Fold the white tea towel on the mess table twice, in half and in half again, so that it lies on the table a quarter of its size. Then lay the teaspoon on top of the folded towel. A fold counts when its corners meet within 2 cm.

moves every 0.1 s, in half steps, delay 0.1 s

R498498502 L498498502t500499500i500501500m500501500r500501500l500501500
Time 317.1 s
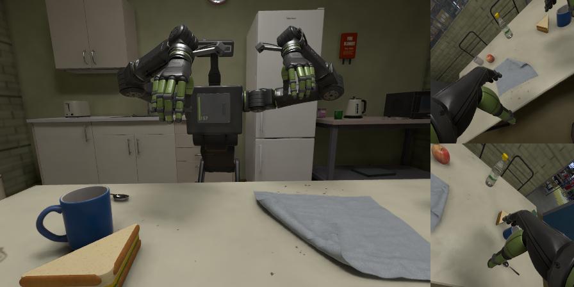C510 R479503365500600500491500400096t515488623i521606624m504606625r487607622l472604602e423475435 L558489405499600500509500600096t515512623i521394624m504394625r487393622l472396602e620479459

L496508494t500489501i500512501m500512500r500512500l500509505
L495524484500504500500i500513501l500508504
L493542470500506500500t500485501i500513501m500512500r500512500
L494554458500506500500t500487500i500512500m500512500r500512500l501510504
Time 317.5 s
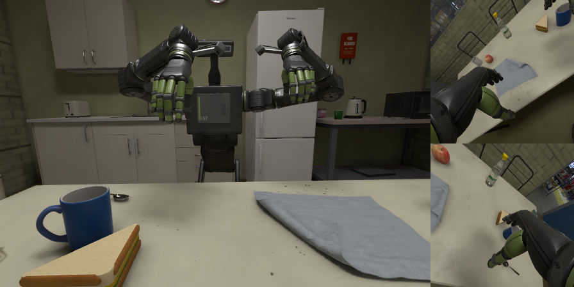C510 R479503365500600500491500400096t515488623i521606624m504606625r487607622l472604602e423475435 L558493402499600500510500599081t515502624i521406625m504405625r488404622l472404607e620480459

L492564450500508500500t500487500i500511500m500512500r500512500l500513502
L490568448498508500500t500488500i500510500m500512500r500512500l500513501
L488568448498508500500t500499500i500501500m500504500r500506500l500505500
L488568448498508500500t500488499i500506499m500503499r500506500l500502499
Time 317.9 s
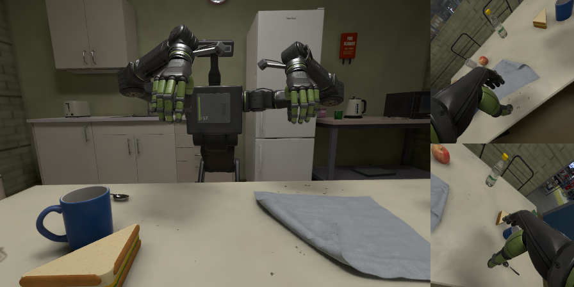C510 R479503365500600500491500400096t515488623i521606624m504606625r487607622l472604602e423475435 L556508390499600500516500599053t515487624i521419626m504419625r488418622l473420609e619486457

L490568448498508500500t500497500i500505500m500505500r500505500l500503500
L490568448498508500500t500497500i500505500m500505500e487518479
L490568448498508500500t500500501m500504500
L492570450498506500500t501484497i500508498m500503499
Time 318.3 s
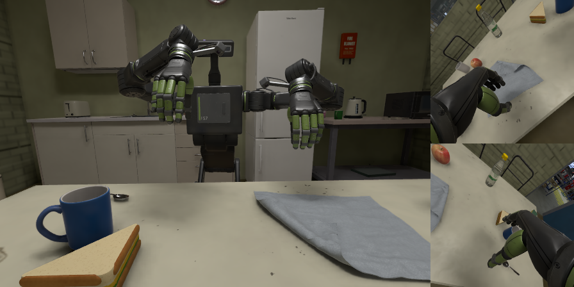C510 R479503365500600500491500400096t515488623i521606624m504606625r487607622l472604602e423475435 L554523378499600500522500598044t515483624i521424625m504423625r488424622l473422609e616491453

L492570454500504500500t500498500i500502500m500501500
L492570458500504500500t500502500i500499500
L493558468498504500500
L495544478
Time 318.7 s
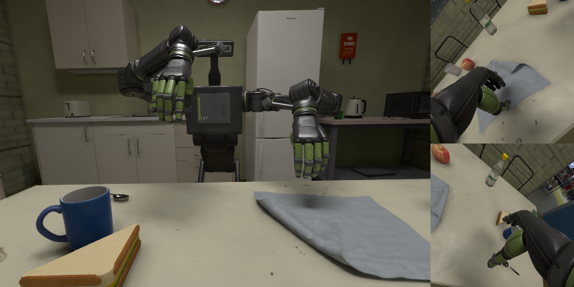C510 R479503365500600500491500400096t515488623i521606624m504606625r487607622l472604602e423474435 L553539368499600501526500597039t515479624i521426625m504425625r488424622l473422609e612497448

L496524488
hold
hold
hold
hold
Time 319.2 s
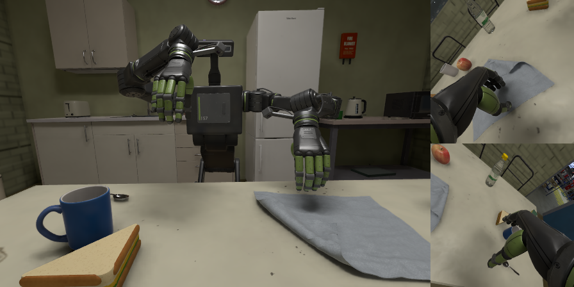C510 R479503365500600500491500400096t515488623i521606624m504606625r487607622l472604602e423474435 L552544365499600500526500597041t515481624i521425625m504425625r488424622l473422609e610500446

hold
L498494502
L496492502
hold
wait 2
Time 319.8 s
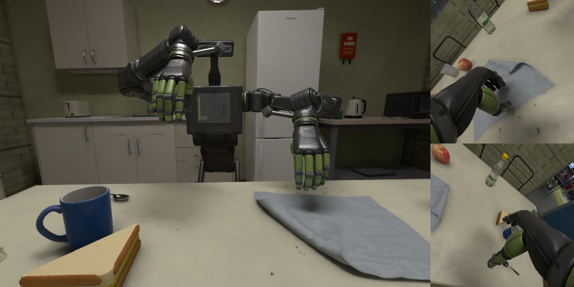C510 R479503365500600500491500400096t515488623i521606624m504606625r487607622l472604602e423474435 L552543365499600500526501597041t515481624i521425625m504425625r488424622l473422609e610499446

L500512504
L498528504
L498536502
L498534502
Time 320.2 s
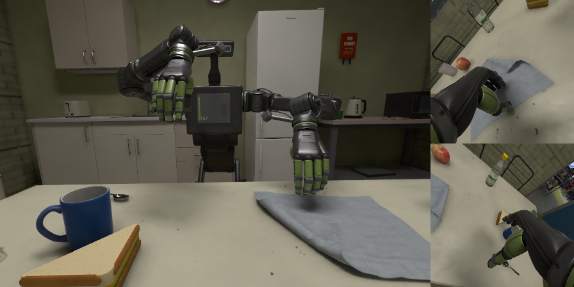C510 R479503365500600500491500400096t515488623i521606624m504606625r487607622l472604602e423474435 L552547365499600500526500597041t515481624i521425625m504425625r488424622l473422609e610501446

L498526502
L498520502
L498514502
L498512502
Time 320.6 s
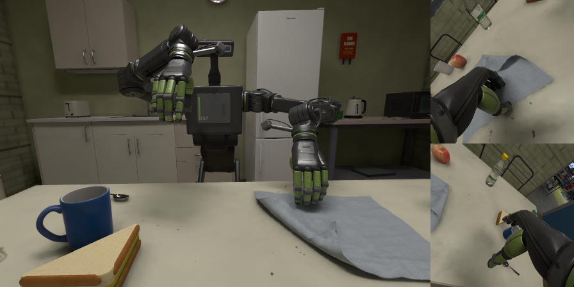C510 R479503365500600500491500400096t515488623i521606624m504606625r487607622l472604602e423474435 L552553365499600500526500597041t515481624i521425625m504425625r488424622l473422609e610503446

L500508502
hold
hold
hold
L489502516500498500500
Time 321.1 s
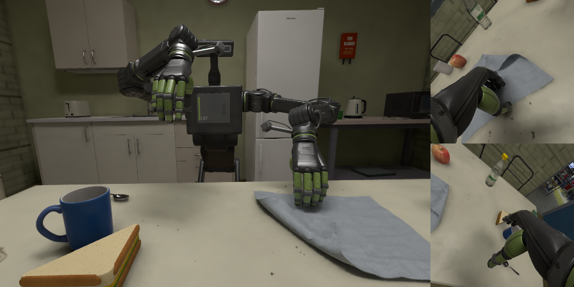C510 R479503365500600500491500400096t515488623i521606624m504606625r487607622l472604602e423475435 L552554365499600499526501597042t515482624i521425625m504425625r488424622l473422609e610504446

L481498529500494500500i500499501e504492502
L475498537500492500500t500501500e504492502
L473498539500492500500e502500502
L473498539500492500500
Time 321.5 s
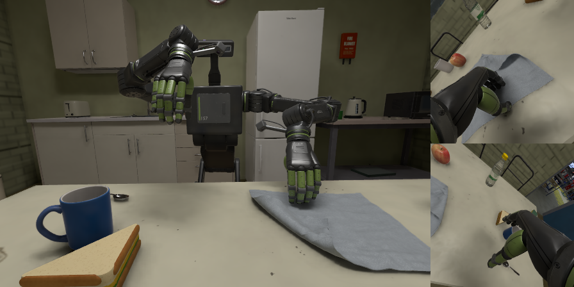C510 R479503365500600500491500400096t515488623i521606624m504606625r487607622l472604602e423475435 L549554370499600499522501597042t515481624i521424626m504425625r488424622l473422609e610503447

L475498537500492500500
L475498537502492500500
L473498537502492500500i500500499
L475498533500494500500
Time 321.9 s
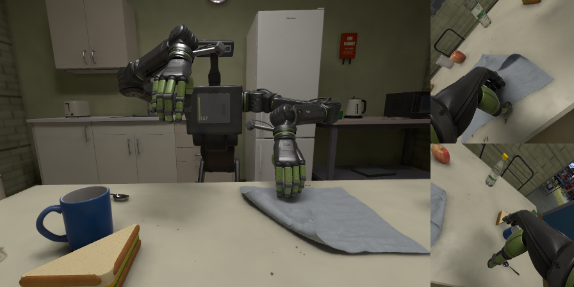C510 R479503365500600500491500400096t515488623i521606624m504606625r487607622l472604602e423475435 L543554377499600499516501599042t515482624i521424626m504425625r488424622l473422609e610504447

L479496527500496500500
L487488518
L494478506500498500500
L498462502
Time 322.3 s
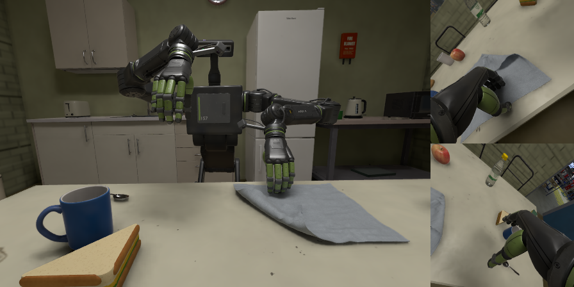C510 R479503365500600500491500400096t515488623i521606624m504606625r487607622l472604602e423475435 L539553383499600500513500599042t515482624i521425625m504425625r488424622l473422609e610504447

L498454502
L500468502
hold
hold
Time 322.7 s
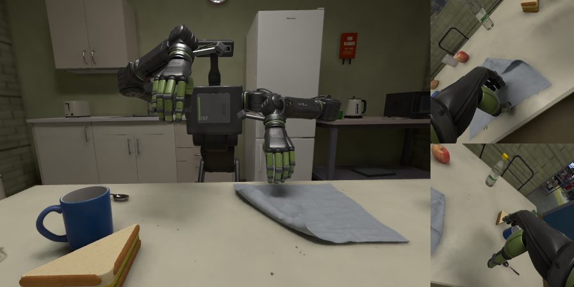C510 R479503365500600500491500400096t515488623i521606624m504606625r487607622l472604602e423475435 L539546383499600500512501599042t515482624i521425625m504425625r488424622l473422609e610502446

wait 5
Lt505498501i500496501m500499500
Lt529483498i501479499m500487503r500495501l500499500
Lt549462486i503458492m500461501r499482501l497492499
Lt548443468i505442475m500441489r496451491l493480495
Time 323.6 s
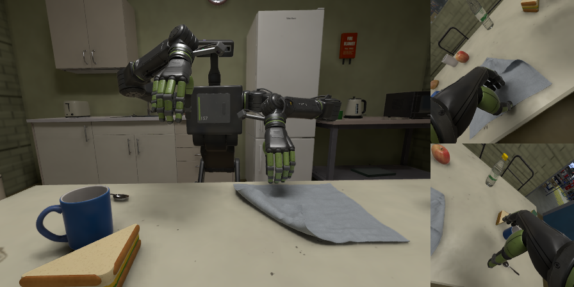C510 R479503365500600500491500400096t515488623i521606624m504606625r487607622l472604602e423475435 L539546383499600500512500599044t523479625i521418626m504422626r488423622l473422609e610502446

Lt521436456i504457477m500440476r496447483l490465485
Lt493447460i503479484r497459481l491466479
Lt489471477i501493493m500482486l495477483
Lt488487492i501495494m500494494r499490491l498490490
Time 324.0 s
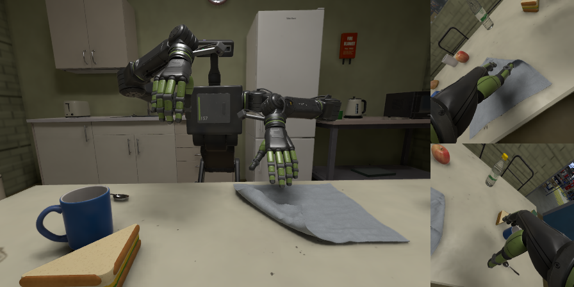C510 R479503365500600500491500400096t515488623i521606624m504606625r487607622l472604602e423475435 L539546383499600500512500599036t569409583i526362603m504353608r484368609l463389597e610502446

Lt493496498m500497497r499493493l499495495
L506500500498504498500t495498501r499494494l499498497
L518504499498512500500t498499500i500499499
L530510497496522500500
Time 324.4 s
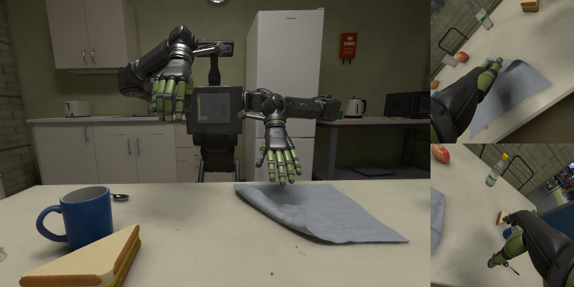C510 R479503365500600500491500400096t515488623i521606624m504606625r487607622l472604602e423475435 L540546383499600499513501599029t556396574i527357597m504347602r482356599l460377586e610502447

L542512496496528502500
L548514496496532502500t501500500
L552514496494532502500
L550516496494532504500t499500500
